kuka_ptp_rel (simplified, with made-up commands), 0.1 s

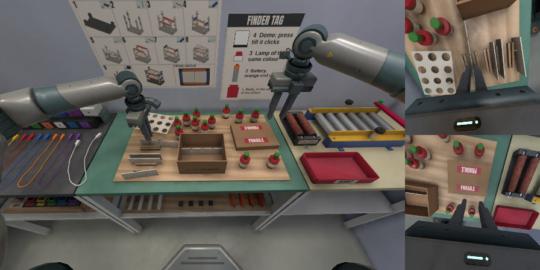R joints 92 49 -82 103 -87 99 -126, 599 -288 212, 0 0 -100, 1 -100 0, 38. L joints 83 44 -90 103 84 -87 -36, 603 244 84, 0 0 -100, -100 8 0, 12. Torso joints 689. Base. Head 0 48. Camera 135 0 612, 67 0 -74, 0 -100 0

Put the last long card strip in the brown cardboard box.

L: PTP_REL {A1 -0.04, A2 -0.24, A3 -0.01, A4 0.07, A5 -0.05, A6 0.00, A7 0.32}
